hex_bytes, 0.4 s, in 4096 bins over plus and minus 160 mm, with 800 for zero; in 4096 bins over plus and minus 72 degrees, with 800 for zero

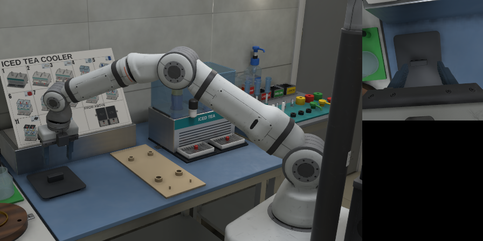R -372 601 1242, -14 97 21, 82 0 57, 62. Camera 691, 1 35 94, 100 -2 0

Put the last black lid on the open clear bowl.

7D57B08718008008006F3
